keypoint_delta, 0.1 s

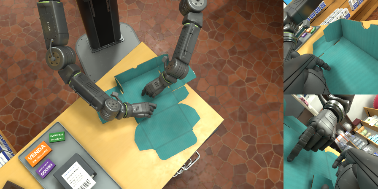R 40 1163 361, 38 92 6, 91 -38 14, 25, tips 16 13 91, 13 65 91, 5 37 62, -9 34 55, -18 33 50. L 56 1172 458, -4 100 6, 88 1 48, 56, tips 16 9 103, 14 -83 106, 5 -37 63, -8 -34 56, -18 -33 50. Base. Camera 1184, 1 94 35, 100 -1 0

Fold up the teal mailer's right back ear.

R491487495503500500510495500t498499500i500500500m500500500r500500500l500500500 L500512500489498495516500510t498498500i500508501m500501501r500500501l499500500 B500500500
